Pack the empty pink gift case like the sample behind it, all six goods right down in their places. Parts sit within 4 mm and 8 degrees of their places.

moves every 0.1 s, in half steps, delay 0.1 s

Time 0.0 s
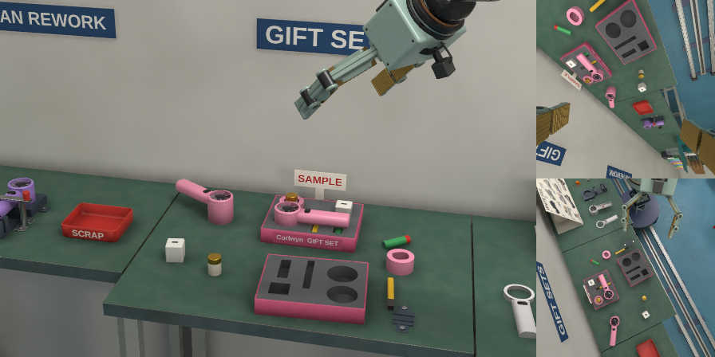C526 R534617569453573549426498433176e627461480

hold
B503500500
B512500500
B525500500
B538500500
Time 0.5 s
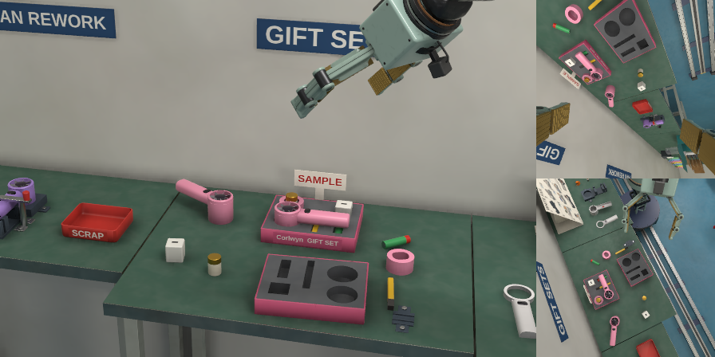C526 R531616569452573549426497432176e625461480

B548500500
B555500500
B559499500
B561499500
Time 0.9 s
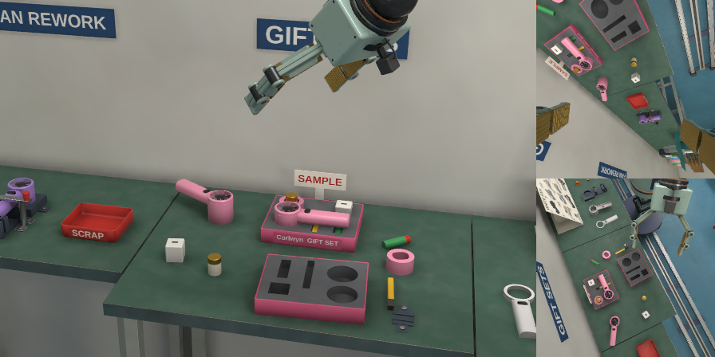C526 R511617574453573549426497432176e607461484

B561500500
B557500500
B551500500
B542500500
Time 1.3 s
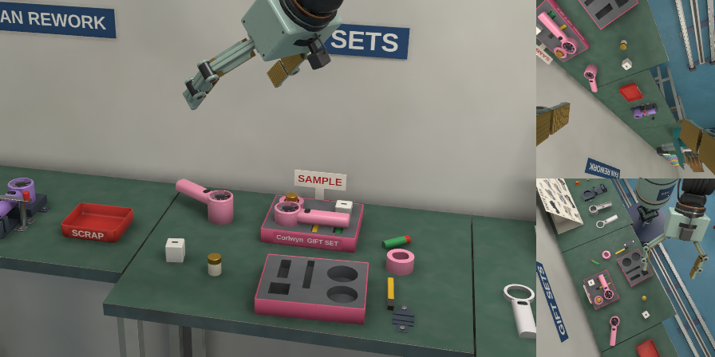C526 R484617580453573549426498433176e577461491

B532500501
B519500500
B507500500
hold
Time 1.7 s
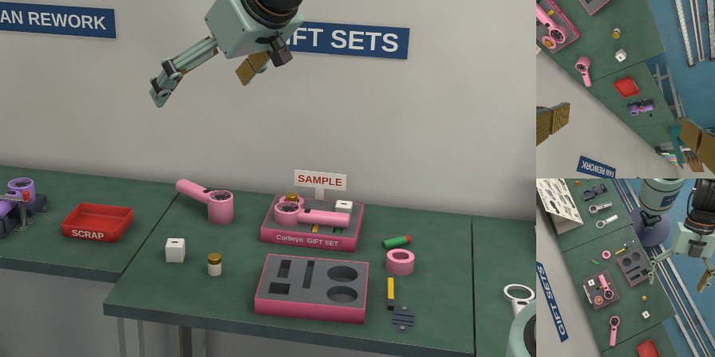C526 R474617582453574549426498433176e568461493

hold
hold
hold
R502514503500498497500
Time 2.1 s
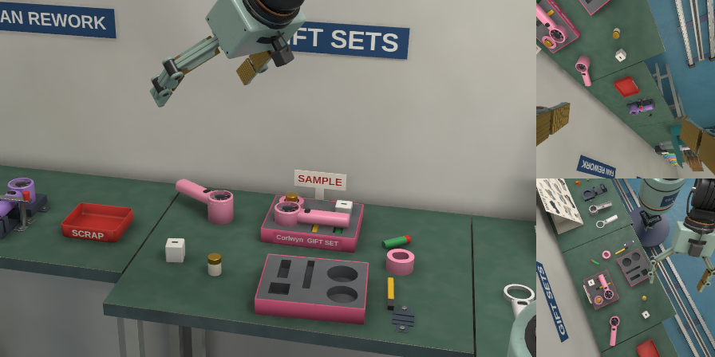C526 R475617582453573549426498432176e568461493

R509530508501494492500
R524546525507486482500
R541554537515476474500
R554558544520468467500
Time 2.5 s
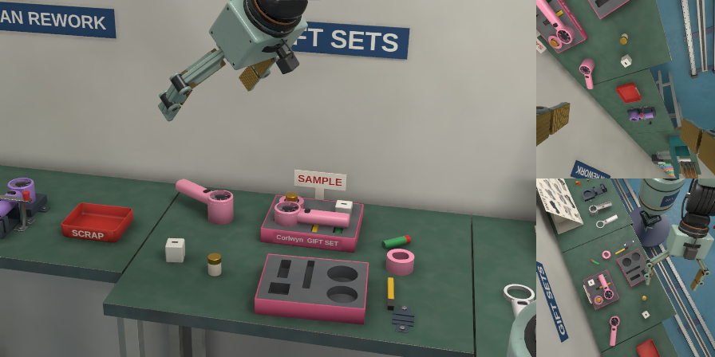C526 R478624585456576548432507427176e565462497

R561560547521464464490
R563558547521464464500
R566558548519464463477
R568558544518464461500
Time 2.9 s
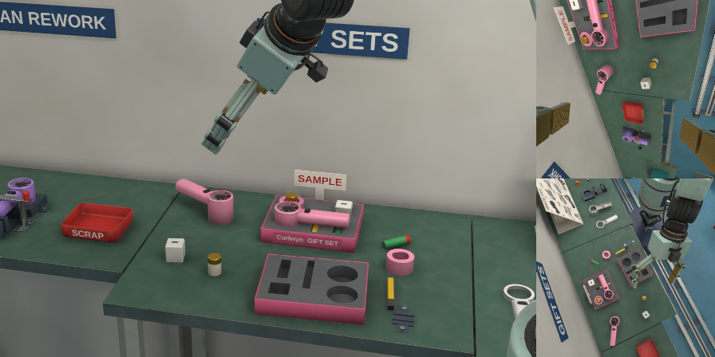C526 R491636594462579548459532415171e562467508

R570558540517462462475
R572558538515462464500
R575558536515462464482
R576556530512462463500
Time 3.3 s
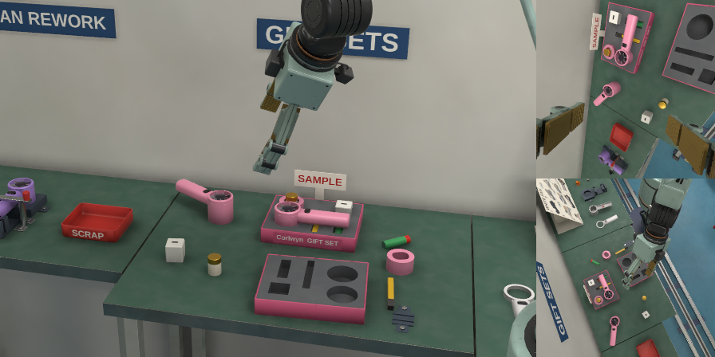C526 R505648603470583547496548413137e562472519

R576558528512460463482
R577556525511460464500
R580556522509460463482
R580554520508458464500
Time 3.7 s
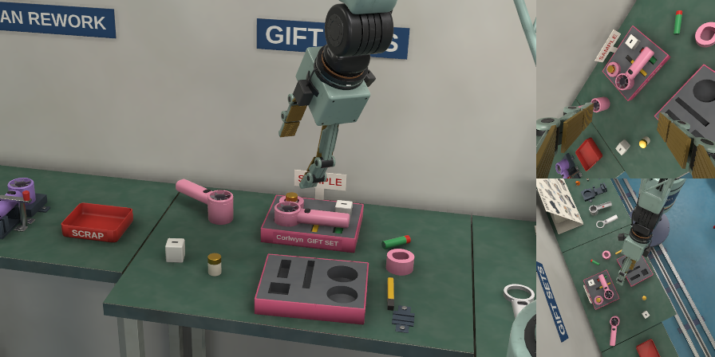C526 R521660608477586545536551422110e563477531

R579556515506458465482
R580554512505458466500
R580554510505456466488
R580552507505456466500
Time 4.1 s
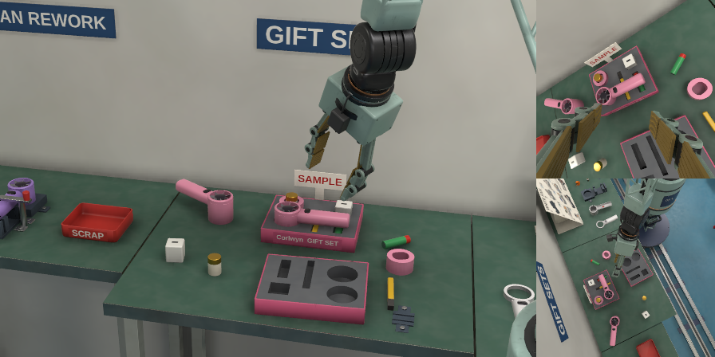C526 R538672611483589542570541442083e567483542

R581554504502454466500
R580554500500454467500
R582554496499454468500
R580558492497454470500
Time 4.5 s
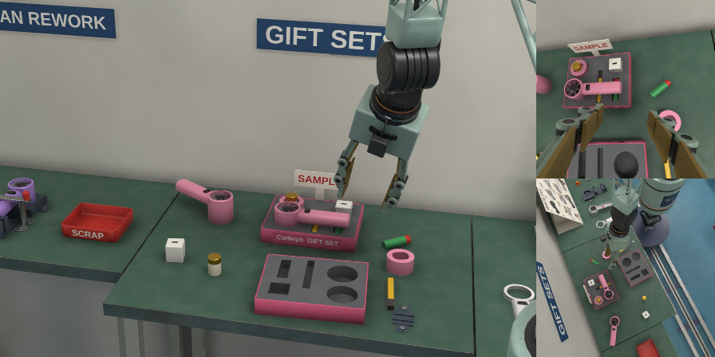C526 R555683611489592538593523472078e572489554

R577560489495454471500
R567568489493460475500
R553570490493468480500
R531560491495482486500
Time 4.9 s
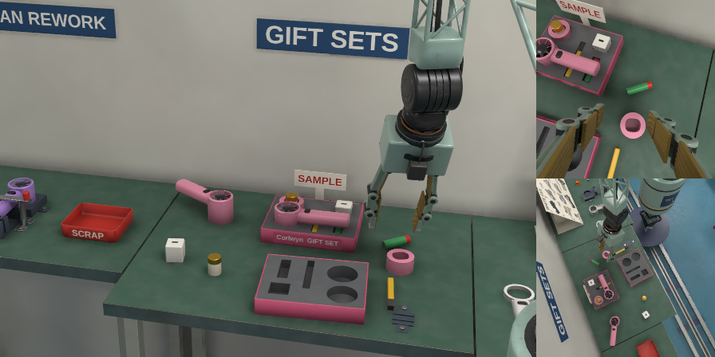C526 R570697609495595532600505503078e578498566

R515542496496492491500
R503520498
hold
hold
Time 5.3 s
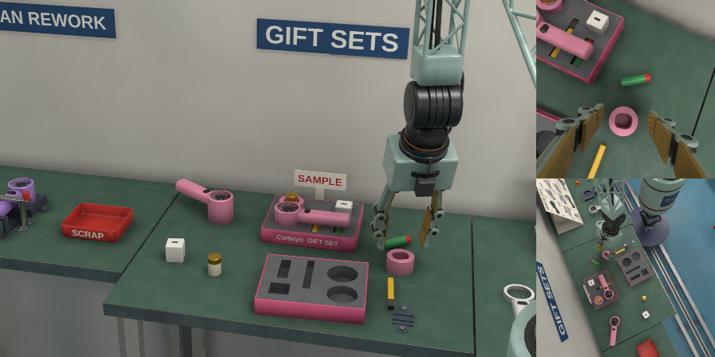C526 R574705608497596529600500510078e579506574

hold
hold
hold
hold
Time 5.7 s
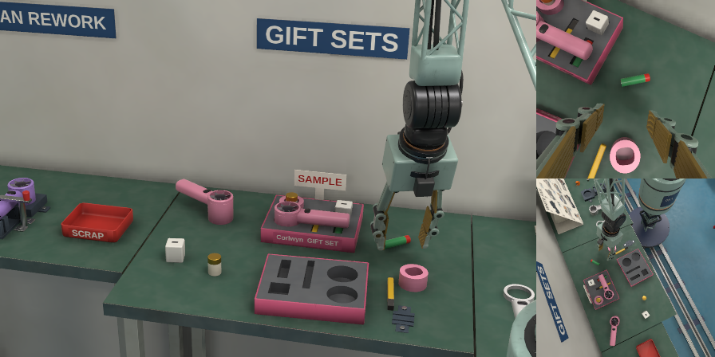C526 R573704608498596529600500509078e578506573

R502500486500502500500
R507500470
R514500449500504500500
R518502438500506500500
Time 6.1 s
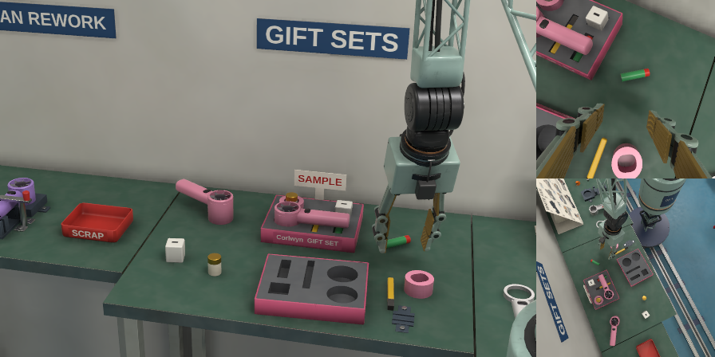C526 R574704604498596530600500508078e578506573

R515502444
R511502459497504500500
R507502480497502500500
R502500493
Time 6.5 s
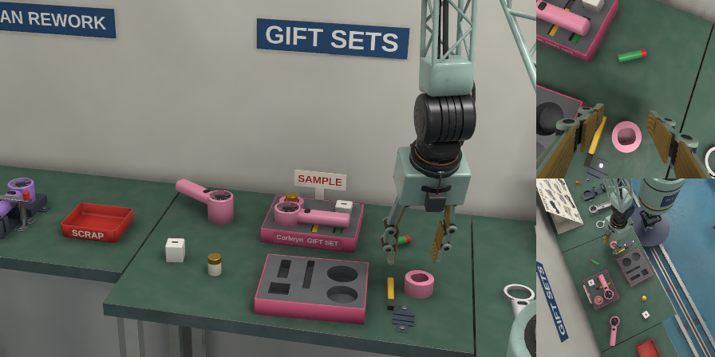C526 R577705593499595530600500505078e577506573

hold
hold
R502500493500518500500
R506500485500538500500
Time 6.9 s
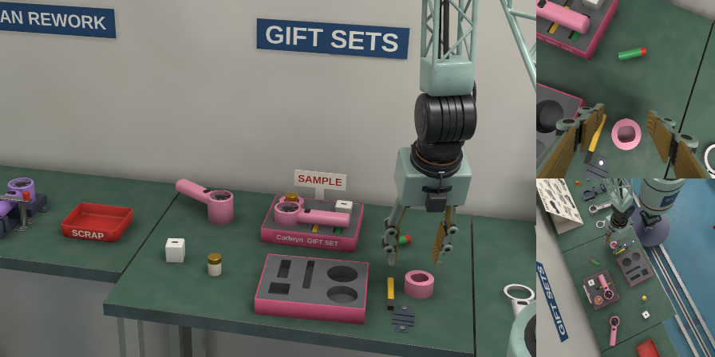C526 R577705593499596529600500504078e577506573

R506498478500550500500
R506498478499552498500
R506498478499550498500
R505500481499544498500
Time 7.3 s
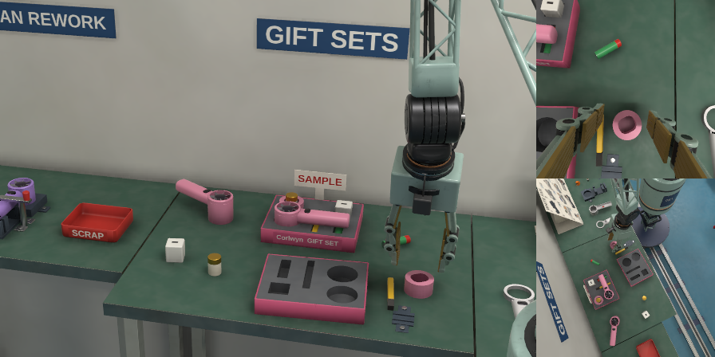C526 R578704588508596528595501468078e571505571

R504500489499526498500
hold
R500500500
hold
